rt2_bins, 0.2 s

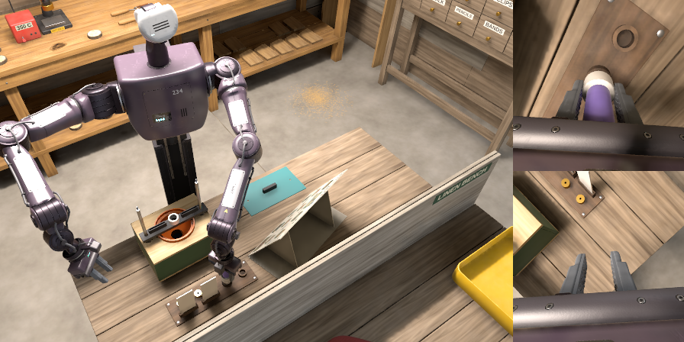R 553 -332 1003, 18 38 -91, 90 -43 0, 30. L 556 47 782, 0 0 -100, 78 63 0, 38. Base. Camera 1387 -117 2231, -65 22 -73, 33 94 -1

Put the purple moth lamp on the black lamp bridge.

0 128 128 128 128 128 128 185 128 128 139 128 128 128 254 128 128 128
